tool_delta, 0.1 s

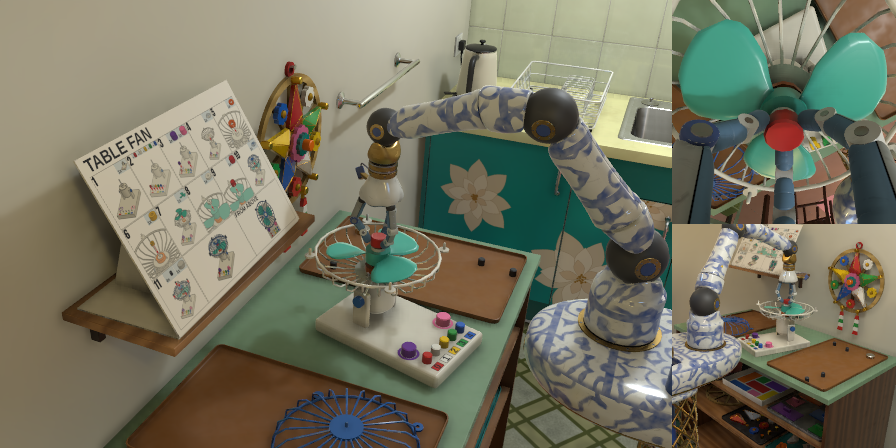R 108 772 1378, 0 100 1, 100 0 -4, 30, tips 0 -23 146, 20 11 146, -20 12 146. Base. Camera 1007, 1 47 88, 100 -2 0

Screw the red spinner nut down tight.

R500501499500500493501t500499500i501500500m499501500 B500500500
